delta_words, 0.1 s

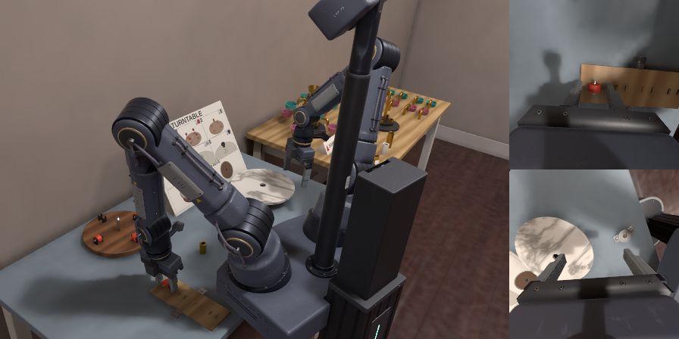R 198 820 1389, -6 100 -4, 45 0 -90, 110. L -179 937 960, 10 98 14, 82 0 -57, 45. Base. Camera 963, 4 50 86, 100 -7 0

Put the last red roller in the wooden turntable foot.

R right 0 L right 0 close 40 B500500500
